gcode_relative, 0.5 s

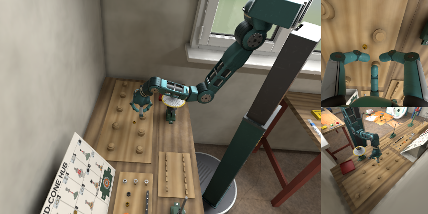R 417 290 88, 0 0 -100, -97 -26 0, 26, tips 0 -21 137, 19 11 137, -19 11 137. Base. Camera -178 927 914, 44 -61 -66, -75 -66 11

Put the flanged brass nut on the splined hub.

G91 G1 X17.9 Y17.8 Z-2.8 A0.1 B0.3 C-18.1 S26.6
